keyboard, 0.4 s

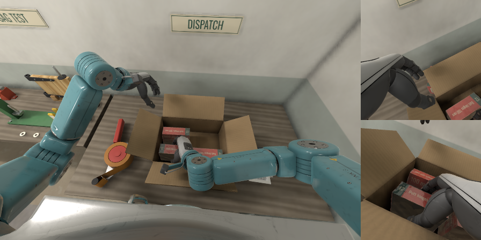R -25 542 226, -39 91 10, 12 -6 99, 58, tips 15 11 125, 21 82 125, 4 86 125. L -97 378 372, 39 92 -8, -11 -4 -99, 56, tips 15 -11 125, 21 -82 126, 4 -83 125. Base. Head 5 54. Camera 605, 0 81 58, 100 0 0

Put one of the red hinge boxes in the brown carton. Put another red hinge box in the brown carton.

R> d33 r65 w10 x1 middle 0 -2 0
